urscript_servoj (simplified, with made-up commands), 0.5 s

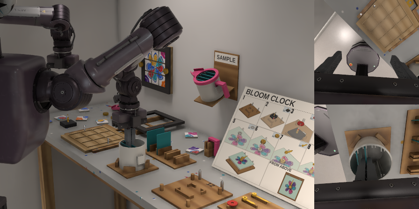R joints -13 127 6 135 -57 18 98, 340 -315 85, 0 0 -100, 75 -66 0, 1. L joints 130 0 -116 74 -78 45 159, 512 -14 233, 0 0 -100, 0 -100 0, 110. Torso joints 686. Base. Camera -1056 -718 652, 94 21 -28, 21 -98 0
right: servoj([-0.2297, 2.2165, 0.0997, 2.3572, -0.9925, 0.3129, 1.7085])
right: rq_move(252)
left: servoj([2.2708, 0.0050, -2.0314, 1.2906, -1.3601, 0.7893, 2.7746])
left: rq_move(0)
set_torso([0.686])
set_base([0.000, 0.000, 0.0000])

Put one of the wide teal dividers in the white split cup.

right: servoj([-0.2409, 2.2161, 0.1001, 2.3612, -0.9877, 0.2986, 1.7132])
right: rq_move(218)
left: servoj([2.2720, 0.0070, -2.0302, 1.2933, -1.3605, 0.7891, 2.7754])
set_base([0.000, 0.000, -0.0001])
